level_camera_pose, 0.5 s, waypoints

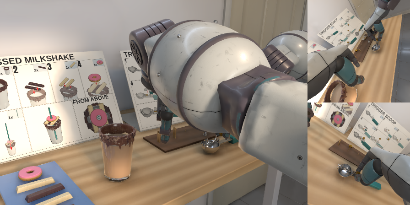R 220 339 831, -1 100 1, -56 -2 82, 0, tips 22 43 153, 25 71 155, 9 56 79. L 37 279 678, -1 100 0, -10 0 -99, 22, tips 22 -29 153, 23 -87 155, 8 -54 93. Camera 396, 1 29 96, 100 -2 0
R555585458499600501444498582000t500500500i500500500m500500500 L509570420499600500490500401022t500500500i500500500m500500500

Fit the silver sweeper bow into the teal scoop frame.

R554588458498600502445498584000t501510497i501489496
